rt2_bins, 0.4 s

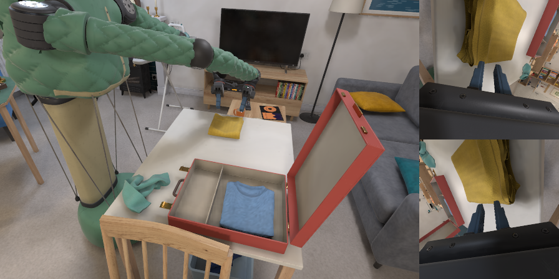R 740 259 79, -14 -71 -69, 2 69 -72, 20. L 606 257 79, 13 -71 -69, 0 -69 72, 20. Base. Camera 816 -924 668, -17 81 -57, 97 23 3

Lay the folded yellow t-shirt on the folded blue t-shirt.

0 128 126 128 129 126 124 138 129 129 129 129 126 124 139 128 128 128
